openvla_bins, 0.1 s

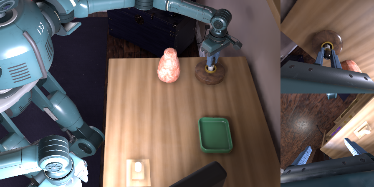R -182 260 895, 0 65 76, 54 -64 55, 110. L 289 -128 1412, 0 65 76, -79 47 -40, 21. Base. Camera 1823, 0 -65 -76

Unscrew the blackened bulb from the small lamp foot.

128 128 128 128 128 128 255 128 128 128 128 128 128 83 128 128 128
